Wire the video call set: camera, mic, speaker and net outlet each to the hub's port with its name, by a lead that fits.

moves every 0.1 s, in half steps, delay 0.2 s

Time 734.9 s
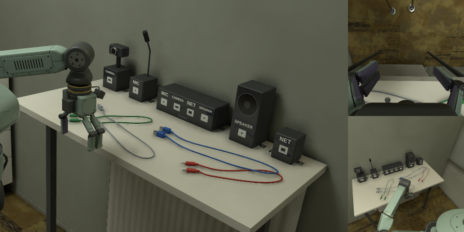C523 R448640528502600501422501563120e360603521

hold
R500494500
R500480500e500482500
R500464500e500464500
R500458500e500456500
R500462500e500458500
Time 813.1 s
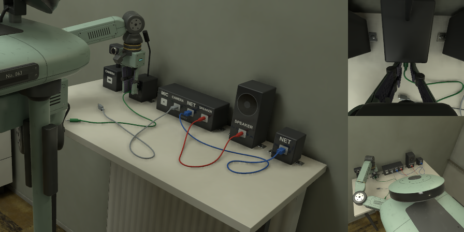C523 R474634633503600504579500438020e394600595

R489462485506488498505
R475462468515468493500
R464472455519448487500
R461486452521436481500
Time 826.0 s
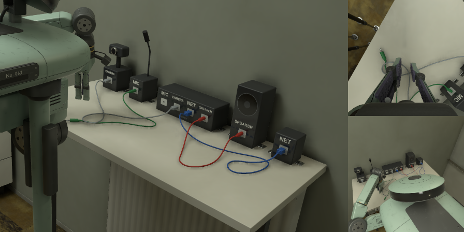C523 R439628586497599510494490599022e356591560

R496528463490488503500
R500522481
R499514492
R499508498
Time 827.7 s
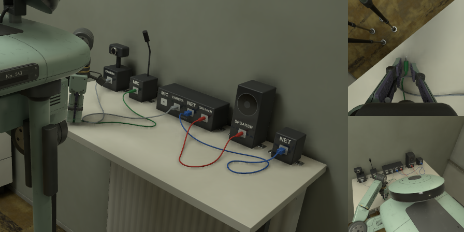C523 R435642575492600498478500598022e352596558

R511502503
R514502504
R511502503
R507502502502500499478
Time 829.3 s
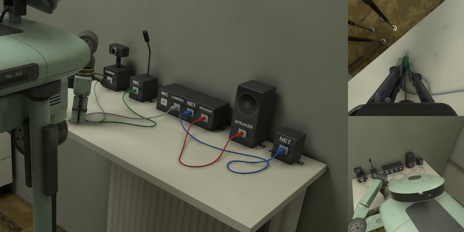C523 R438642575492600498479500598010e355594560

R517438450509520495500
R536444467518540490500
R553458493525560486500
R558474517527568487500
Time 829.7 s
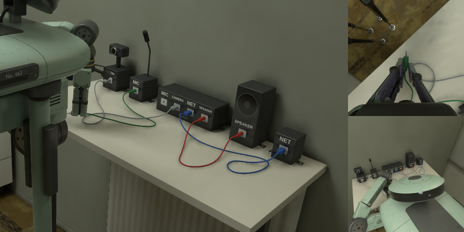C523 R443630566497600508495491599010e357591560

R561486531529572491500e530530560
R558494536527572498500
R557496538522574503500e540526556
R557498540518576511500e535504537
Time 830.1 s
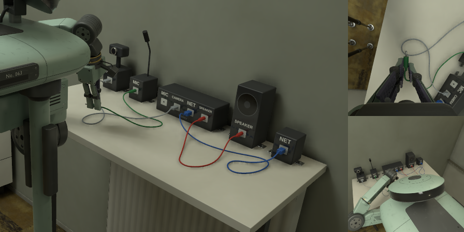C523 R455626572512596525544472585010e364596573

R555498541516574516500e541498535
R555498541516574516500e550510545
R558498542514576517500
R555500541513574519500e553508539
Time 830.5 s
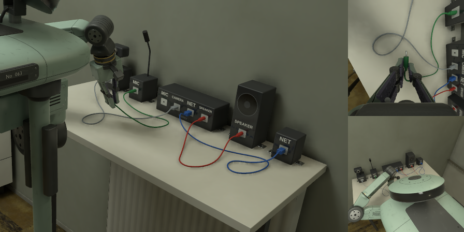C523 R468625580518594528585471544010e374598583

R555502539509576522500e548488524
R553504539504576524500e555490526
R552506542498574526500e569506536
R550512543492572528500e574504535
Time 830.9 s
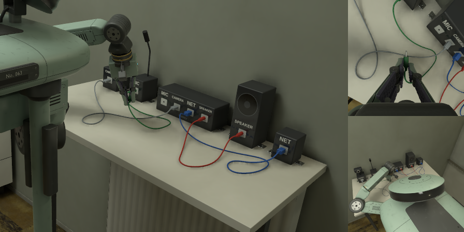C523 R480626589517596522598485489010e386598590

R550516543489568525500e568488522
R551522546489554518500e565494519
R550526549493538511500
R538526540497520505500
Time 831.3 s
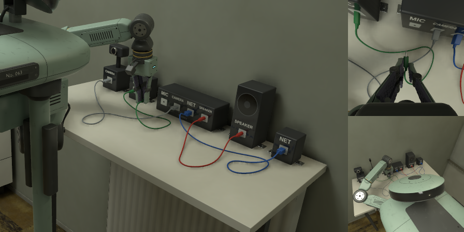C523 R491629599507599508583499444010e401598596

R522520529501506502500
R509510516
R505506509
R503504503
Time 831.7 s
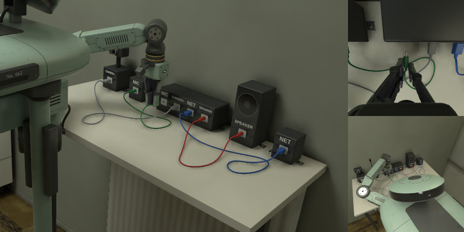C523 R497634605505600507577500437010e408601599

R503502501
hold
hold
hold
R506500506495500504500
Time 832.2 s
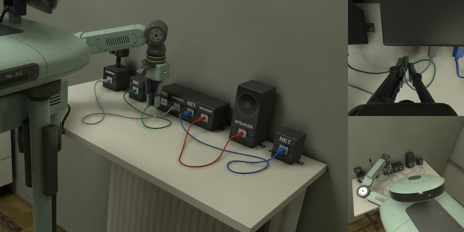C523 R498634606505600507578500437010e408601599

R510498511489500506500
R511500513
R508500510
R507500508
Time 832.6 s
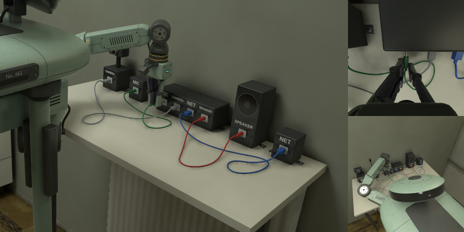C523 R499634608503600502578499437010e412601600

R507500508
R509500510500500500500
R510502511
R510502511
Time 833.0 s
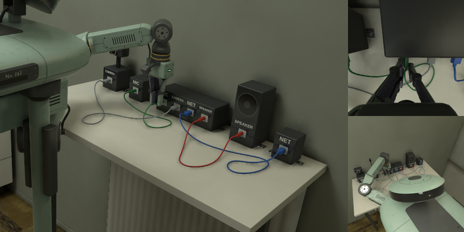C523 R501634610502600502578499437010e414601600

R513502513
R513502515
R513500515
R513500513
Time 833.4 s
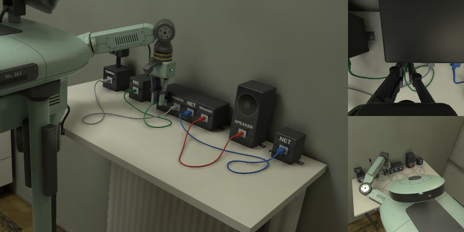C523 R502634611501600501578500437010e416601600

hold
hold
R506500506
R500500500
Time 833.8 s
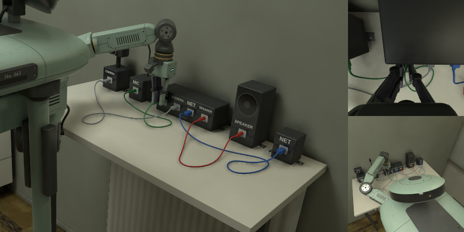C523 R502634611500600500578500437010e417601600

R499500498
R499498498
R499498498
hold
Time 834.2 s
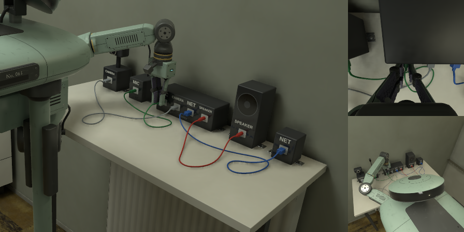C523 R502634611502600502578499437010e415601600

hold
R499498498500500500510
hold
hold
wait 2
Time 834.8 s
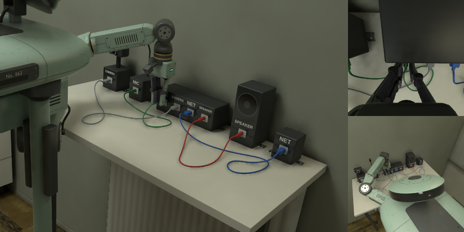C523 R502634611502600502578499437021e415601600

hold
R499490498
R499472498
R490452489504500499539
R475436470508500493500
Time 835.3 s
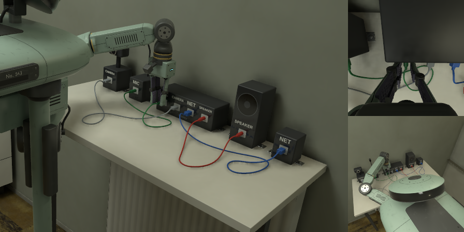C523 R502632611502600502578499437020e415600599

R459434452515500489500
R447442435520500485500
R440456427522500482500
R438460426522500482500
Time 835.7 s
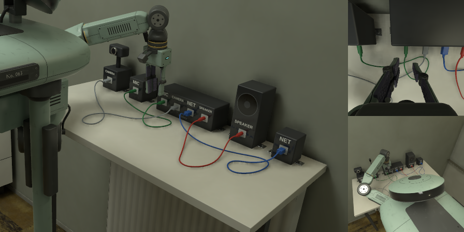C523 R495619603509599511578500437041e404593595

R437460424522500482500
R443464428518500486500
R451472440511500490500
R465480459504500494500
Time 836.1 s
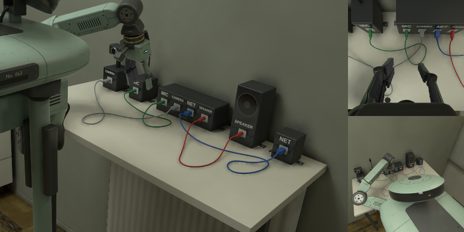C523 R482610587522594528578500437059e388592588

R479488475
hold
R499500498
hold
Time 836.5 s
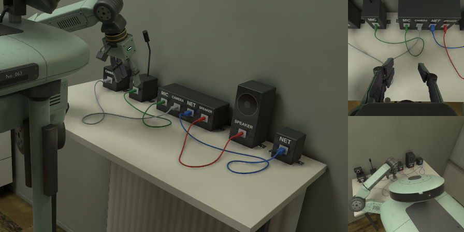C523 R475606579526591532578500437059e383592586

R500500500
R510500497500500500466
R526502489
R549506482496500501500
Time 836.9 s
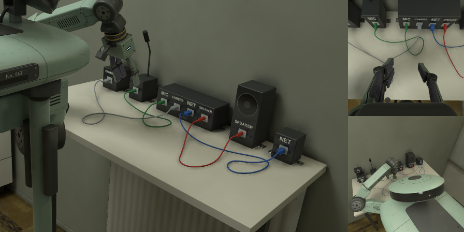C523 R475606579525592531578500437059e384591586

R573512472492502501500
R591516464489504497500
R601518461485504494500e590488525
R603518460485504492500e599506533
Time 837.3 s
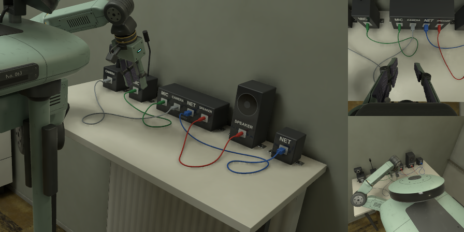C523 R488608574525593527577498437032e397585588

R603518462489502491500e608518534
R601518463491502492500e607520526
R603518460493502492500e604516514
R603518460493502492500e606524509
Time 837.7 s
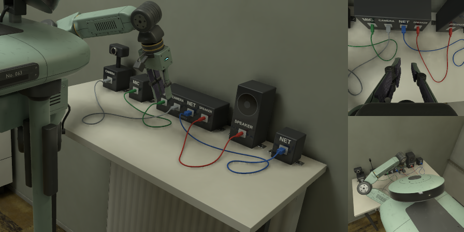C523 R510612565530594518576488436025e420587594

R603518460494504494500e606522501
R603520462496502493500e594510490
R601518463496502493500e595520488
R603518460496502493500e602530483
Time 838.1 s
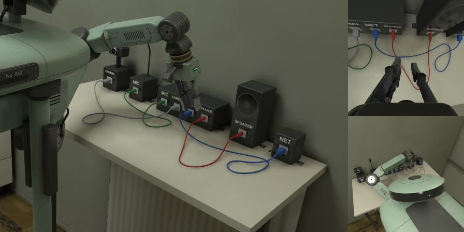C523 R532616557533593513574482435025e442590594

R601518463496502493500e593526476
R601518463497502497500
R603518460498502501500
R599518461501500510500
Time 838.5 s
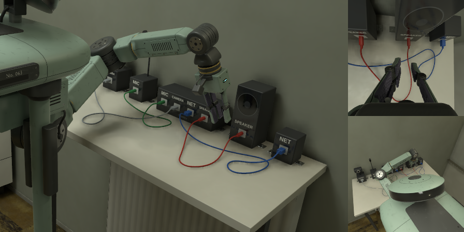C523 R554620549537593509573478435025e463594588

R598520466504498526500
R592520466508498531500
R586518466507498527500
R571516473506498517500
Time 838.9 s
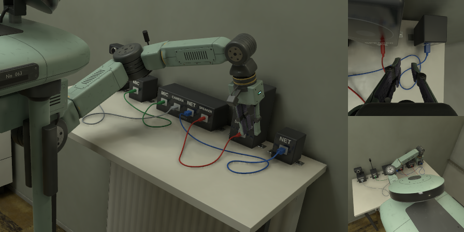C523 R576624541523597511576489435025e488593568

R551516481
R532512489503500501500
R518506496
R510504497
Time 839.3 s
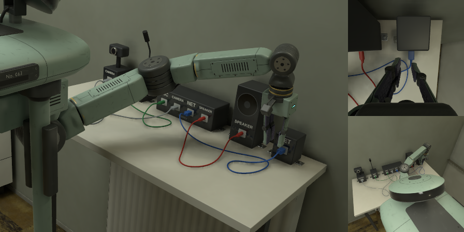C523 R589627535512598514577500436025e500595550

hold
R503508501
R503518503
R503526503
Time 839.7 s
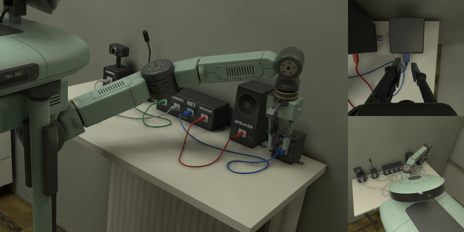C523 R591628534512598514577500436025e501596549

R503528503
R503522503
R503512501
R501506502
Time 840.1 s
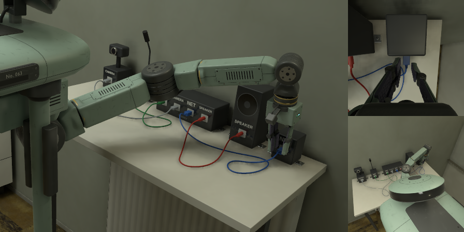C523 R592633535512598515577500436025e501598551

R501504502
hold
hold
hold
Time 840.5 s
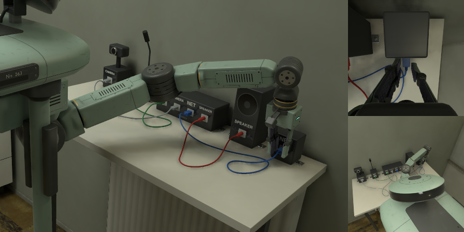C523 R592635535512598514577500436025e501599551

hold
R500500500500500500474
hold
hold
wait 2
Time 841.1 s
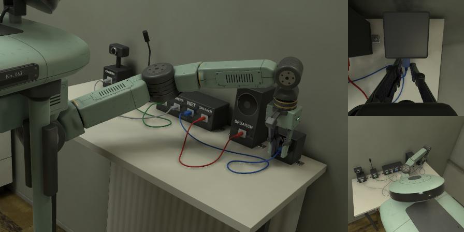C523 R592635535512598514577500436017e501599551

hold
hold
hold
hold
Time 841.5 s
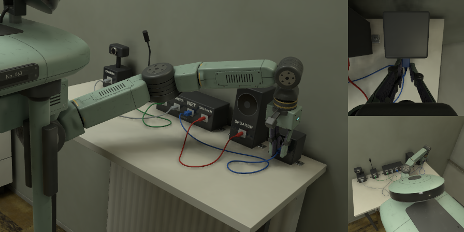C523 R592635535512598514577500436016e501599551

hold
R503500503
R504500507
R507500508
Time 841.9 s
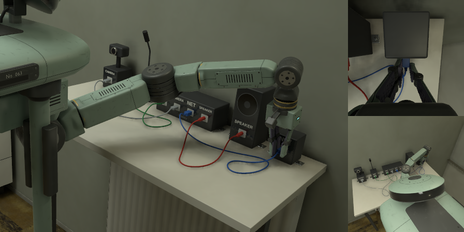C523 R592635535512598514577500436015e501599551

R508502512
R511502513
R512502517
hold
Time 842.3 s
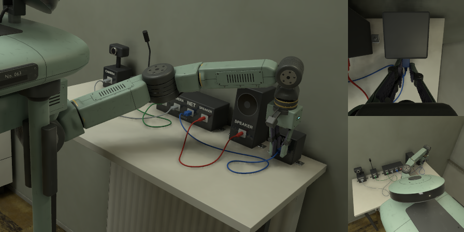C523 R592635535511599513577500436015e502599550

hold
R514502518
R515502520
R516504524
R517504526
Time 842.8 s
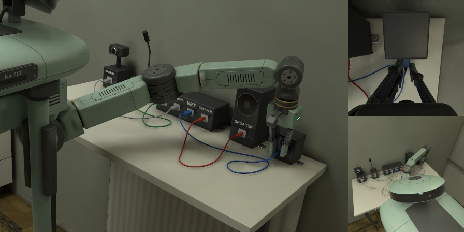C523 R592635536510599513577500436016e502599550

hold
hold
R508502512
R501502504504500494510
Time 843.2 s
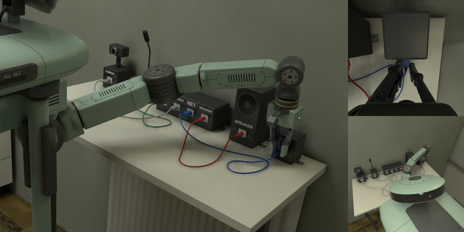C523 R592635536510599513577501436016e502599549

R500502500
hold
hold
R500496500
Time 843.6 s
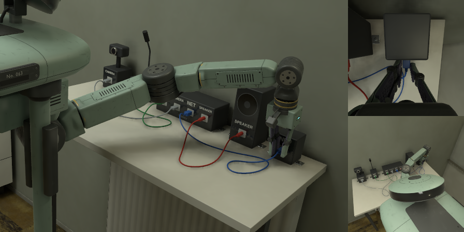C523 R592635536512598514577500436025e501599551

R497482499
R493462492499500498534
R477444476496500495500
R460434461492502490500
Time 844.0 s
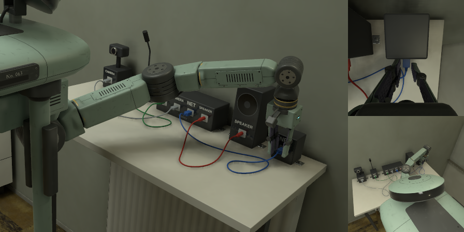C523 R592632535512598514577500436026e501597551

R444440451491502484500
R432450440489502478500
R426456436486502477500e444484567
R423458433486504477500e452494558
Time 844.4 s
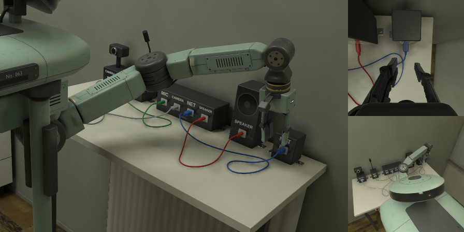C523 R582619526522597509576489436050e491590561

R429462437487504481500e472512543
R435466443489502485500e482514529
R450474457491500490500
R467482471
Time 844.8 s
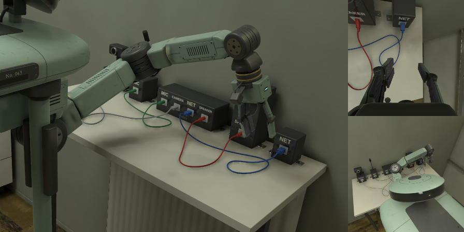C523 R567610512538592500571471436060e483590571

R484492484
hold
hold
hold
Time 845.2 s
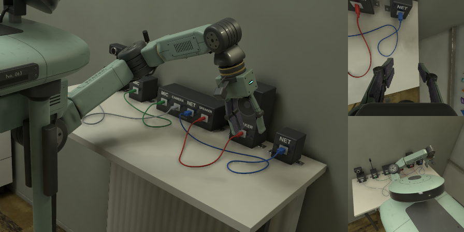C523 R560607507541591498570467437060e482589571

hold
hold
hold
hold
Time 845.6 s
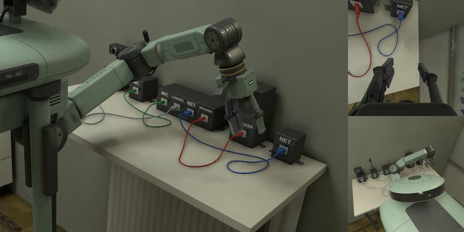C523 R560607507541591497570467437060e482589571

hold
hold
hold
hold
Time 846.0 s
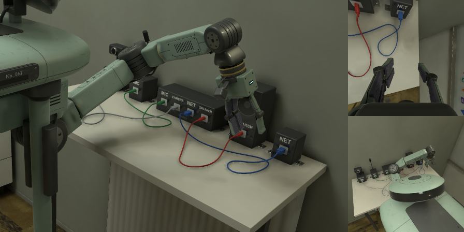C523 R560607507541591497570467437060e482589571

hold
hold
hold
hold
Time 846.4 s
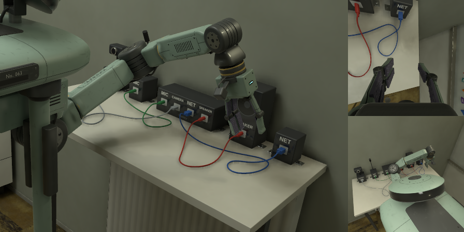C523 R560607507541591497570467437060e482589571

done
